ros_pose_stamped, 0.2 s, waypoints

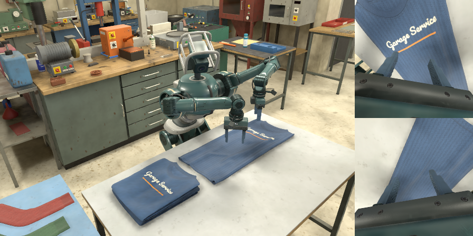R 468 -139 954, 0 0 -100, -75 -67 0, 68. L 373 156 952, 1 0 -100, 75 -66 0, 68. Base. Camera 1242 -1051 1724, -71 52 -48, 61 79 -4
right_pose: {position: {x: 0.4681, y: -0.1391, z: 0.9536}, orientation: {x: -0.913, y: 0.408, z: -0.002, w: 0.001}}
right_gripper: {position: 0.0676}
left_pose: {position: {x: 0.3729, y: 0.1555, z: 0.9516}, orientation: {x: -0.911, y: -0.412, z: -0.006, w: 0.000}}
left_gripper: {position: 0.0679}
base: {forward: 0.0000, left: 0.0000, turn_left: 0.000}

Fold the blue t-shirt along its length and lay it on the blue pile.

right_pose: {position: {x: 0.4733, y: -0.1123, z: 0.9396}, orientation: {x: -0.942, y: 0.336, z: -0.003, w: 0.003}}
left_pose: {position: {x: 0.3519, y: 0.1265, z: 0.9385}, orientation: {x: -0.941, y: -0.338, z: -0.004, w: -0.001}}
base: {forward: -0.0001, left: 0.0000, turn_left: 0.000}
